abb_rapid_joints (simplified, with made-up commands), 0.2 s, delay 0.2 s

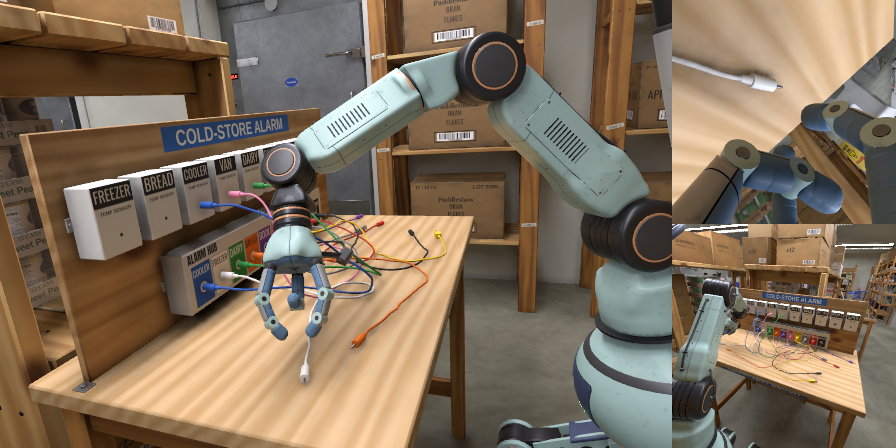R joints -24 23 83 34 65 -104, 445 351 70, -22 54 -81, -30 76 58, 33, tips 0 28 103, 20 11 146, -20 11 147. Torso joints 81. Base. Camera 166 853 371, 37 -89 -26, -93 -36 -8
MoveAbsJ [-24.2,23.5,83.0,33.9,65.0,-103.8], v10, fine, tool0;
g_MoveTo 33.4;
Set_thumb [0.0,28.3,102.6];
Set_index [20.0,11.1,146.2];
Set_middle [-19.8,11.4,146.5];
Set_torso [81.0];
Set_base [0.0,0.0,0.0];

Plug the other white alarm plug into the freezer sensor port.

MoveAbsJ [-24.1,23.9,83.5,33.9,64.3,-104.5], v20, fine, tool0;
g_MoveTo 33.5;
Set_thumb [0.0,28.3,102.0];
Set_index [20.0,11.3,146.3];
Set_middle [-19.9,11.6,146.6];
Set_base [0.2,0.0,0.0];
